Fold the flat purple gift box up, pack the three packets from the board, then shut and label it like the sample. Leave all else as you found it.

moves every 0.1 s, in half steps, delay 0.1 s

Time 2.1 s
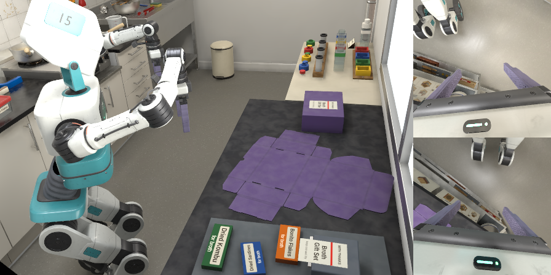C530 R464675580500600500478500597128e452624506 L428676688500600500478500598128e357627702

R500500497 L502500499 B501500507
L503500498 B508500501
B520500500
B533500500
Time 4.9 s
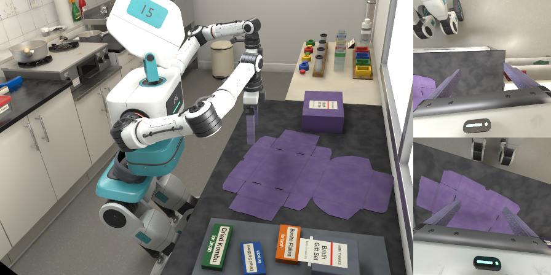C530 R527675544500600500524500597128e485624484 L544675658500600500524500597128e487626702

R501500502 B504500470
L500500503 B502500484
R501500504 L498500504
R500500503
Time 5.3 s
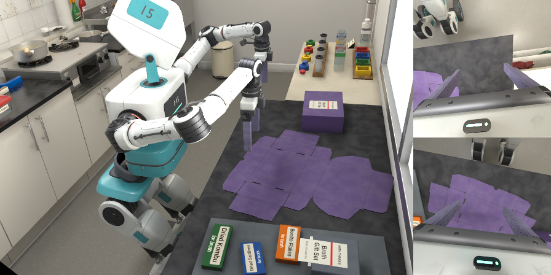C530 R526675538500600500529500596128e480624481 L550676650500600500530500596128e494626698

hold
hold
hold
R503516478504532502460 L512516447496504501460
R505532455508566504460 L524530395492508503460
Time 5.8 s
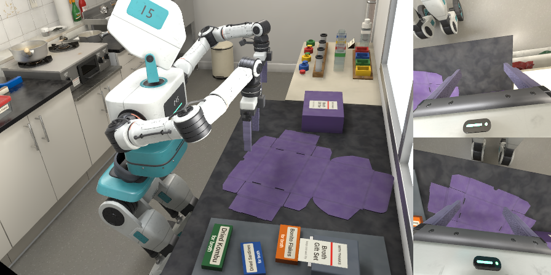C530 R526675538500600500529500596128e481624481 L549675651500600500529500596128e494626698

R507540444511578504460 L530536373491510505460
R506538447511578504500 L531536374488508504500
R508536448510578503460 L529536375488508504460
R508538448508578504460e465516459 L530536373488510504460
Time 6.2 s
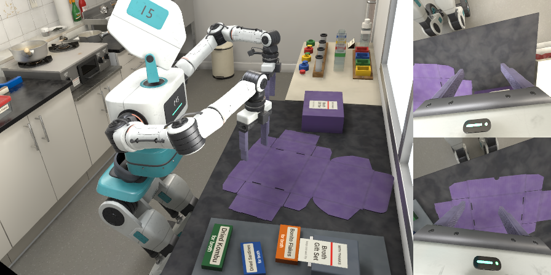C530 R528683527499600508579495561088e474630469 L556684623496600493536508593090e510620681

R509538447508578504460e465514462 L530536373487510503460
R509536447510578503460e461518460 L530536373487508503460
R508536445511578504460e464520464 L530536373490508503460
R508538445511578504460e464520467 L530536373490510503469
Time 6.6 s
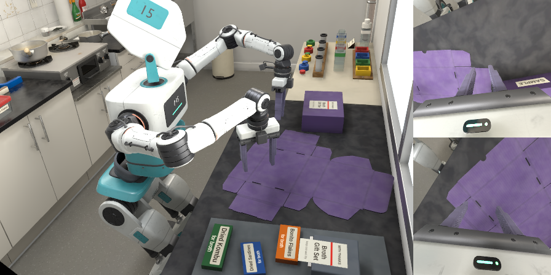C530 R530690517503599514599495514073e468632463 L562691599492599487541515590031e519620666

R511536446510578503460e464518470 L531536374487510503500
R509534450508572504460e467518475 L527534382487508503500
R505522468505544503478e482510486 L516522426
R501508489503516500500 L506508472497502500500
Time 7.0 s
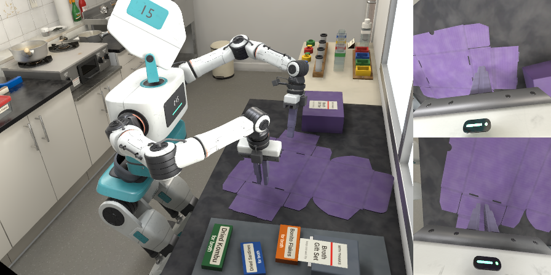C530 R532699504509598518589500454000e460637455 L568699571487597480547524585000e529627641

hold
hold
hold
hold
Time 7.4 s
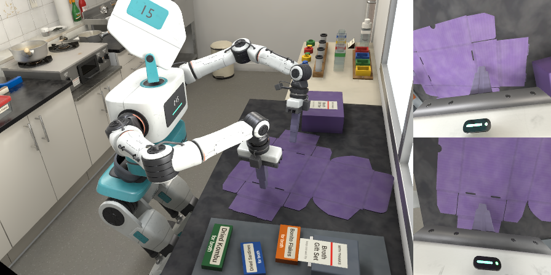C530 R532699503510598518587500451000e459637455 L569699569488597479548524585000e529627641

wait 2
R499518498 L499518498
R499536498 L499536496
R499538498 L500538497
R499526498 L499526498
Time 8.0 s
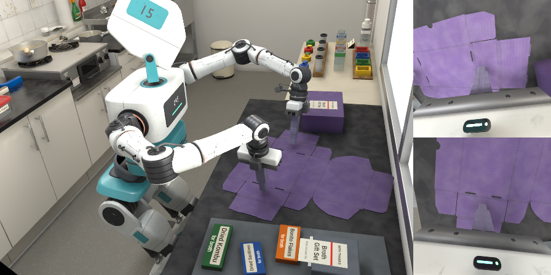C530 R532704503510598518587500451000e459639455 L569704569488597479547524585000e529630641

R499514498 L500514500
R497516500 L497514502
R491516502500494503500 L479514512500494500500
R485516507500488503500 L457512523501488502500
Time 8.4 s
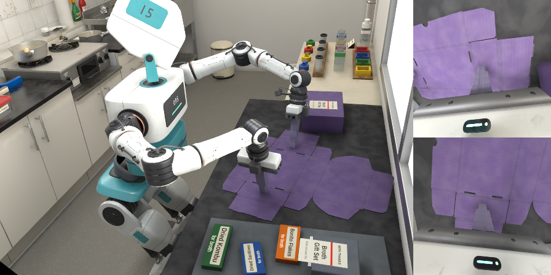C530 R532705503511598519587499451000e459640454 L569705569489597478547524585000e529630643

R481516508500486503500 L444514529502486503500
R479516509500486503500 L441514528502486503500
R477516510500484503500 L439516530501486504500e484484548
R479516512500484503500 L439514530502484506500
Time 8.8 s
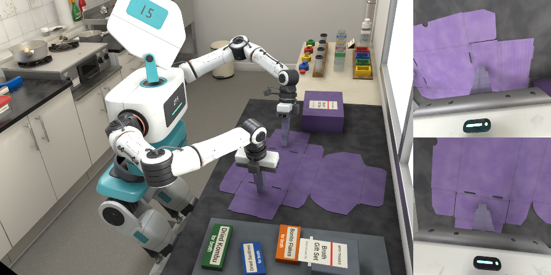C530 R529705505510598519592498461000e458640454 L559705574493597477539524589000e526626655

R479516512501484504500 L439514530504484505500
R479516512501486504500 L444516526504486505500
L461516518
R492514506501496504500 L479512509502498506500
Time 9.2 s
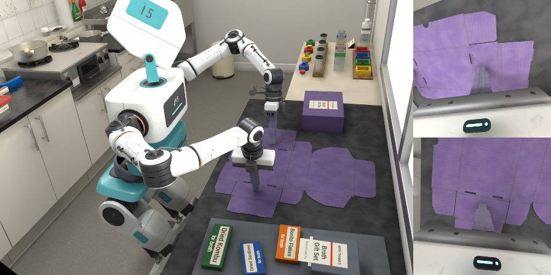C530 R526705506508598519596498470000e457640453 L548705579495597476529524593000e522623662

R495500504 L489498506
R492484509500500503500 L493480498
R472472539496504501500 L501472469495502504500
R450472572491504502500e515466516 L503472436488504504500e512496463
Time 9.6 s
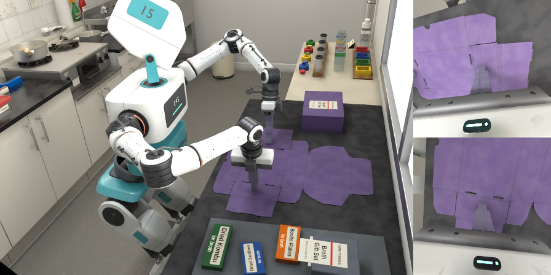C530 R524703508506598519596500471000e458638454 L547703578493597476528525593000e522622661

R436486591488504504500e528462526 L494484418484504505500e515500455
R430494598487502505500e541464536 L484488411482502506500e515508458
R426496604488500507500e553466548 L478492408482500506500e515512458
R426496604488500507500e560464560 L477492406479500506500e514514459
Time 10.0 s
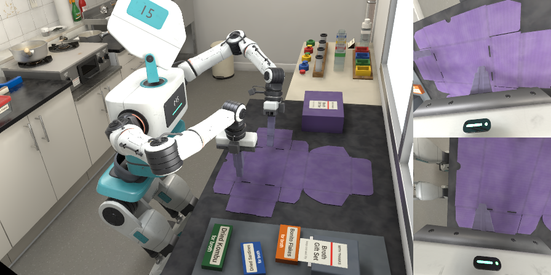C530 R510700528504600509595499469000e466630462 L545699560488593465529537588000e526624651

R426496604488500504500e562460573 L477492406479500506500
R430496595488500504500e559462581 L479492415481500505500
R457496559 L486494447
R485500520500500503500 L496500482496500501500
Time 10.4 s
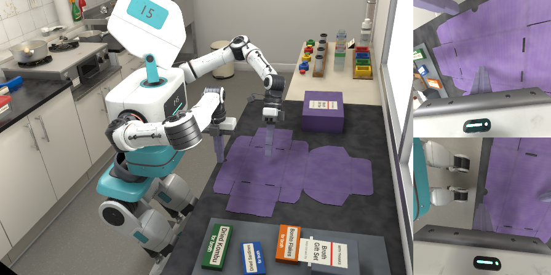C530 R494699549501600499595499469000e477623477 L540697541484587454527549583000e528626643

R498500501
L500500500
hold
hold
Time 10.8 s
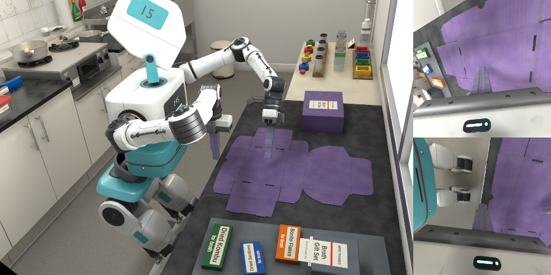C530 R494699550500600500595500469000e477623477 L540697540484587453527550582000e528627643

R500512500 L496522495
R500522500 L493542491500498500500
R502524499 L494544492
R502522499 L498532497
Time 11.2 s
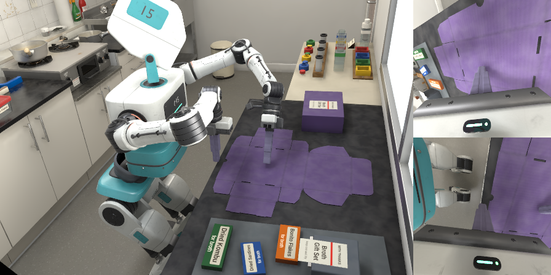C530 R494702550500600500595500469000e478624477 L539703539485587453527550582000e529628642

L499528498
R502504499 L499532498
R502502499 L499532498
hold
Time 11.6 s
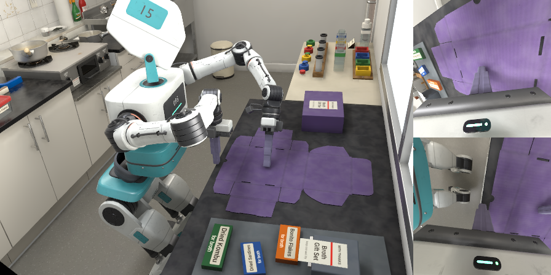C530 R494704550500600500595500469000e479625477 L539705539485586451527551582000e529631642

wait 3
L499530498
R506500498
hold
R503502498
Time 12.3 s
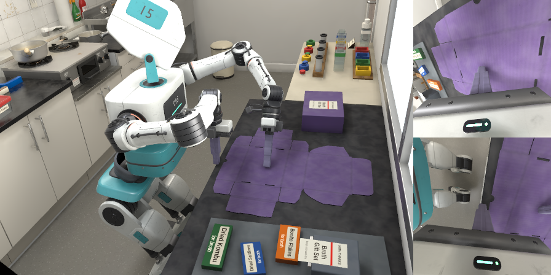C530 R494704550500600500595500469000e479626477 L539705539485586451527551582000e529631642

hold
hold
R505512496
R508520497
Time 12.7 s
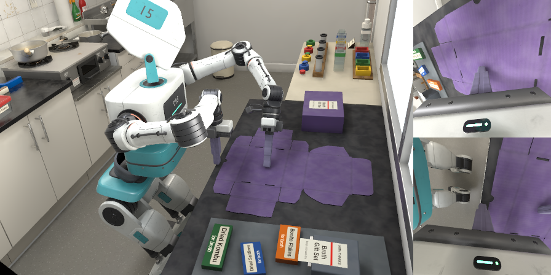C530 R494705549500600500595500469000e479626477 L539705539485586451527551582000e529631642

R508516497
R508506497
R516506495 L494530499
R525504490 L493530501
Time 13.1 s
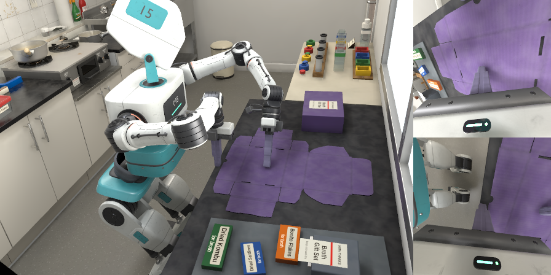C530 R495706549499600500595500469000e479627477 L539705539486586451527551582000e529631642

R525500490
R515494493
R516486495 L491532502
R515480496
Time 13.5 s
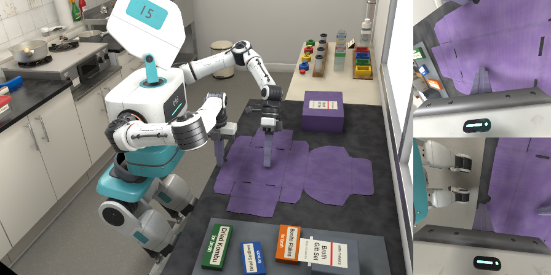C530 R497705548498600500595502469000e479627476 L539705539486586451527551582000e529631642

R518476496
R519472495
R523468494
R527466492
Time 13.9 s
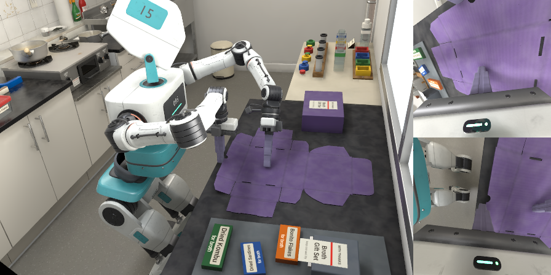C530 R498700548498600500595502469000e478625476 L539705539486586451527551582000e529631642

R533466490
R533468490
R510482497
R483502508e494486499
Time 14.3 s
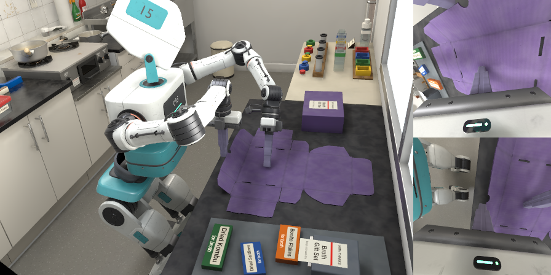C530 R501694547499600500595501469000e477623476 L539705539486586451527551582000e529630642

R469524512506500495500
R469540509511500494500
R481548505512500496500
R496546501510500497500
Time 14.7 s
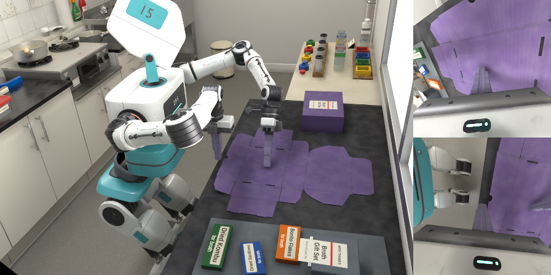C530 R495701549503600506595499469000e475626473 L539705539486586451527551582000e529630642

R512528496510500497500
R524504491513500497500
R528478491516500495500
R528462491521500494500
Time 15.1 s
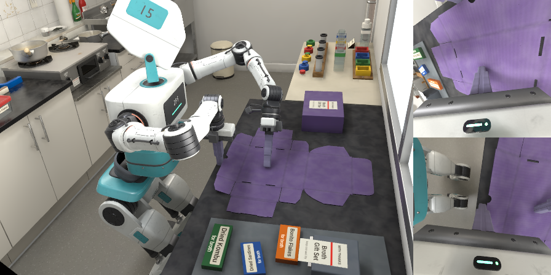C530 R498703548505599515595500469000e471630466 L539705539486586451527551582000e529630642

R537454486521500491500
R545456483519502492500
R552464479517502492500
R555474480515502493500
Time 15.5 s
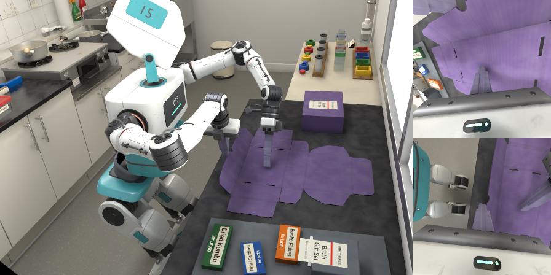C530 R505693546509595530595500470000e464633459 L539705539487586450527551581000e529630642

R554484478509502495500e490508490
R551494478505502496500e499504498
R551504478502500499500e509506505
R554516478e513508507
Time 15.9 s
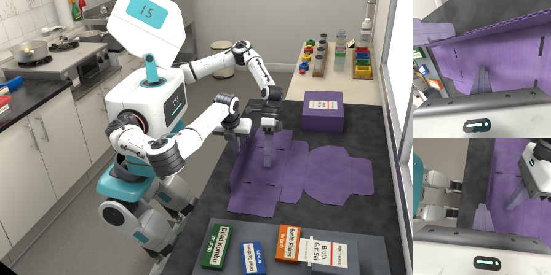C530 R516691543511593536595500470000e463635458 L539705539487586450527551582000e529630642

R552528479
R544538481
R535544486
R524546489
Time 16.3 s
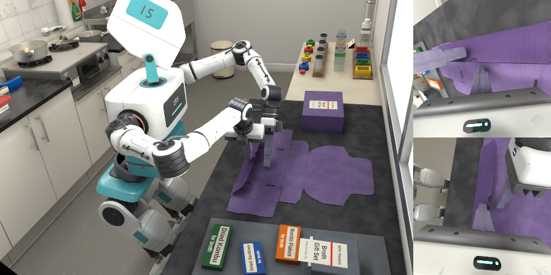C530 R525696540511592536595500470000e466638460 L539705539487586450527551582000e529630642

R518544491
R515544490
R512542493
R508534494
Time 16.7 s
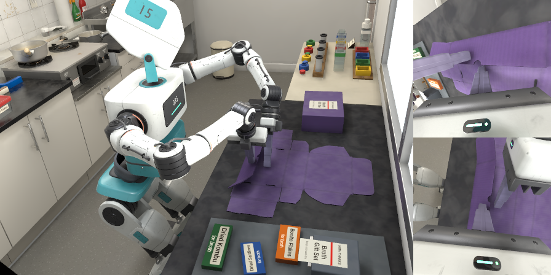C530 R526698539512592537595500470000e467640460 L539705539487586450527551581000e529631642

R493508498
R475478504
R450464514
R430468521
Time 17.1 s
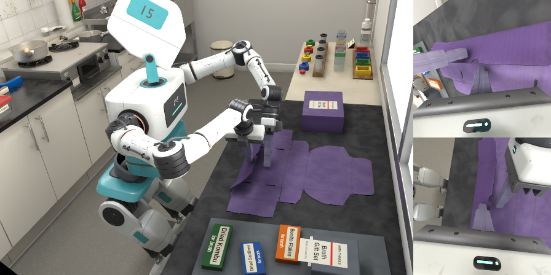C530 R521693541512593536595500469000e465637459 L539705539486586450527551582000e529631643

R426490525
R430508524e480490488
R455510515e487492493
hold
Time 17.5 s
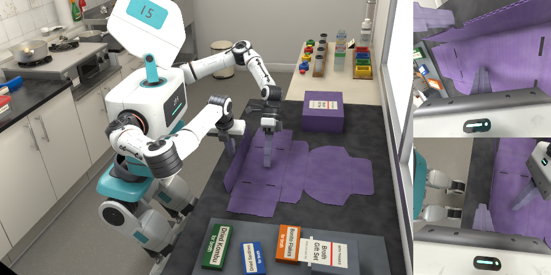C530 R507693545512593535595499469000e461635457 L539705539486586450527551582000e529630642

hold
hold
hold
R487514457489470496500
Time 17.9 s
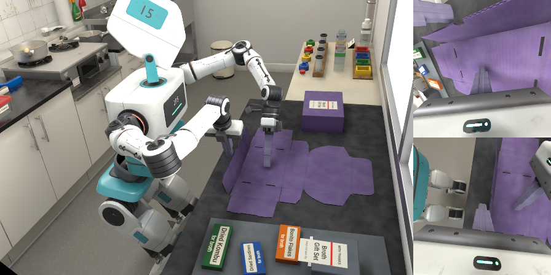C530 R506693545512593535595500469000e461635457 L539705539486586451527551582000e529630642

R473528414477440490500
R467534396473428488500
R468532398473426491500
R478528400474426490500e456510479
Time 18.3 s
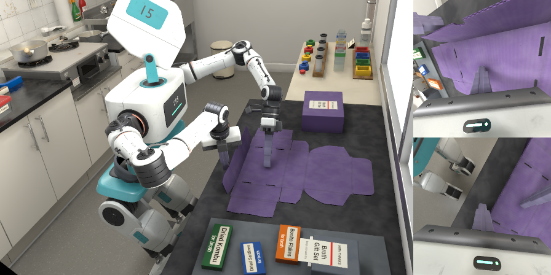C530 R501698528506597524599491512000e454638452 L539705539486586451527551582000e529630642

R493524404477426487500e459510484
R524516420484428490500e480510490
R556514438489430493500e512510503
R574516465493432495500e544508517
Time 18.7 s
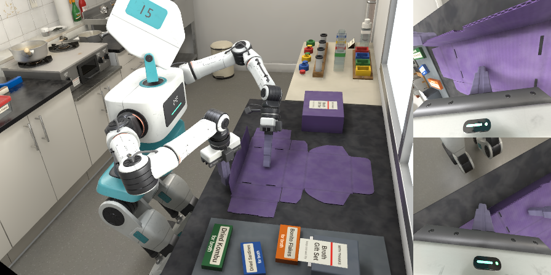C530 R504700510506599514572486568000e447640449 L539705538486586450526552581000e529630642

R581516490495434494500e557504524
R578514522497440492500
R572512556498450491500
R544504572498470494500
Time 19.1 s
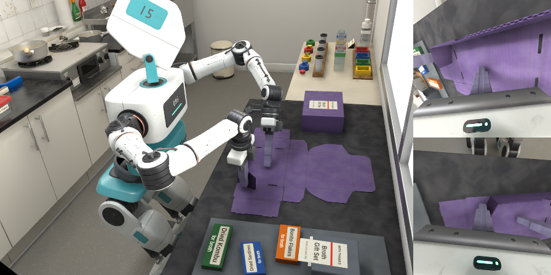C530 R519702514503599514534486593000e460641455 L540705539487586450526551582000e529630643

R519500579
R494502573
R480502556
R485500530500500500500
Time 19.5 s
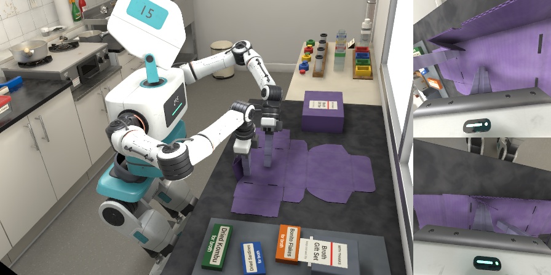C530 R519702529504599513530486594000e469640462 L540705539487586450526551582000e529630643

R497502505 L488526501
R513502472 L490504500e500494490
R526502442 L497480505e496484495
R513502426 L521468524510502500500
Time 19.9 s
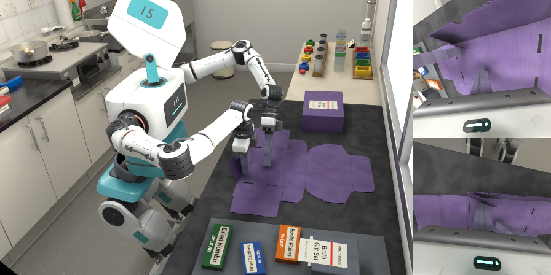C530 R521702524504599513530486594000e467640460 L539704539485587452527550583000e529629642

R492500425 L548466551516500495500
R467492432 L565484573522500493500
R461488437 L577498585527500492500e494484502
R509492434494500502500e479492489 L579504591529500492500e495484497
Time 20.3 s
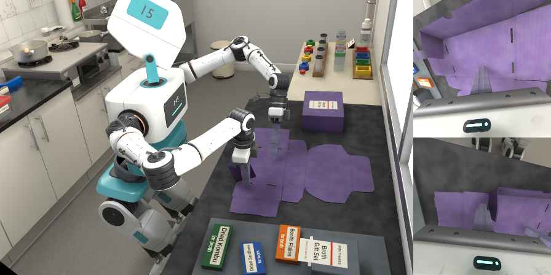C530 R517701510504599513530486594000e459642454 L550699551489592464528538588000e528626644

R569498429490500503500e529488518 L579504591530500489500e497488492
R600502427488500504500e558490536 L582506591530500489500e500494490
R603502424488500504500 L582506591528500491500e502498486
R602502425487500503500 L579504591528500491500e502500483
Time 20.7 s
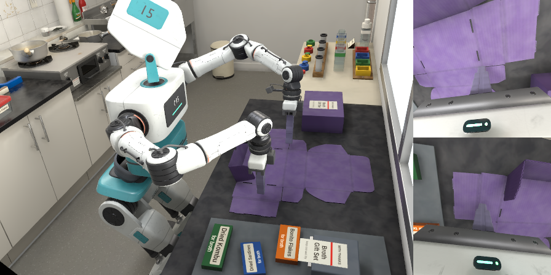C530 R532700495502600507530493595000e461640456 L567700571495599484530517594000e527624643

R595502430487500503500 L574502584528500491500e501502479
R559500456490500500500 L545502551518500494500
R523500484 L516502518
L501500502
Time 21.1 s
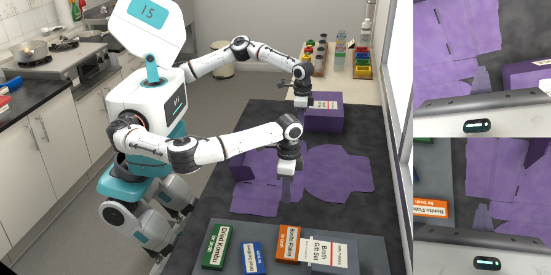C530 R547700483500600500530500595000e474639467 L579700586500600500530500595000e528624640

hold
hold
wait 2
R500502503
hold
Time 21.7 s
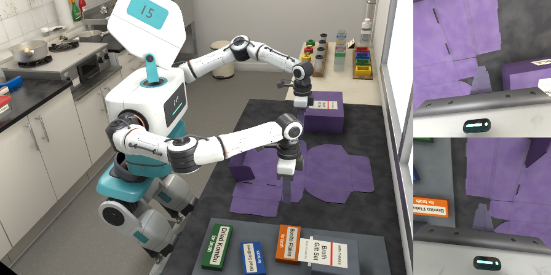C530 R547700483500600500530500595000e474639466 L579700585500600500530500595000e528624640

hold
hold
R508516504500496500500 L491516507500494500500
R515532506500492500500 L483532514500490500500
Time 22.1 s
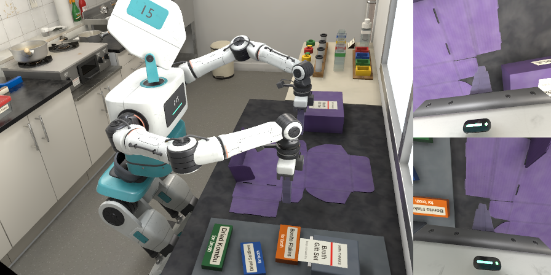C530 R547701484501600500530500596000e474639466 L579701585500600500530500595000e528624640

R512534506 L487534510
R505522503500498500500 L496524501
R501512502 L499512498
R502504503 L499504496
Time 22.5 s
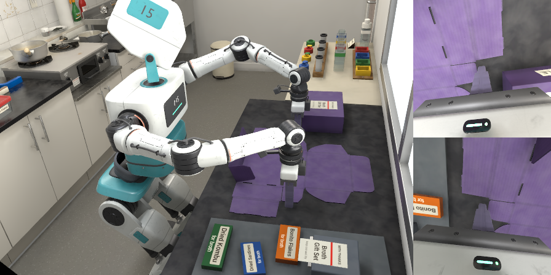C530 R550706485500600500526500596000e476642468 L577707587500600500526500596000e528626643

R504504512 L496502488
R506504521 L495502481
R505500519 L496498485
R503494513 L498492491
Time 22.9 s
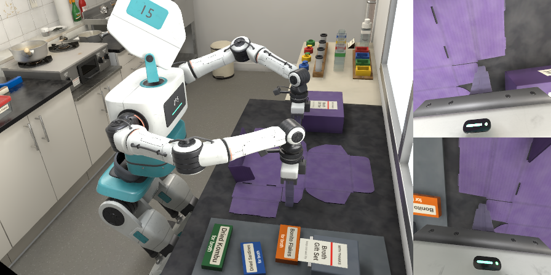C530 R550706486500600499527501596000e477642469 L576706585500600501526499597000e528626641

R503486513 L497484490
R503476513 L496476488
R505470516 L496470485e494482492
R505466519 L495466481
